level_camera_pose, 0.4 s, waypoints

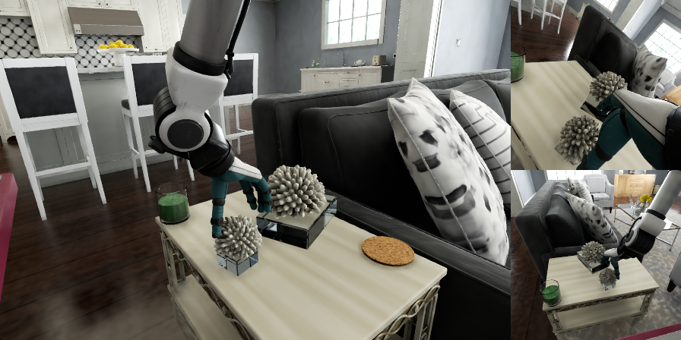R -46 267 502, 1 100 0, 59 0 81, 96, tips 16 -12 123, 22 106 124, 4 106 126, -13 107 121. Camera 373, -2 33 94, 100 5 0
R489567376501600500559500581096t500500500i500500500m500500500r500500500

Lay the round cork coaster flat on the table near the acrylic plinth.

R526570363500600500538500592096t500499500i500500501m500501500
